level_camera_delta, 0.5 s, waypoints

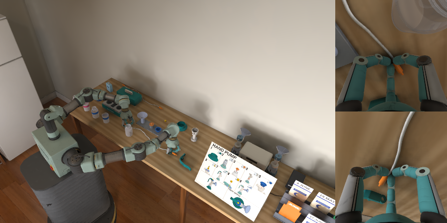R 51 1467 1203, 0 100 0, 60 0 80, 8, tips 0 -14 133, 10 6 133, -8 5 133. L -302 1464 1468, 4 99 -12, -49 -8 -87, 7, tips 0 14 133, 8 -5 133, -9 -7 133. Base. Camera 1468, 1 67 75, 100 -1 0

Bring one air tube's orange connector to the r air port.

R500500500500500500492t500498500i491495499m507495500 L500500500500500500493t500500499i491505499m509506500 B500500500
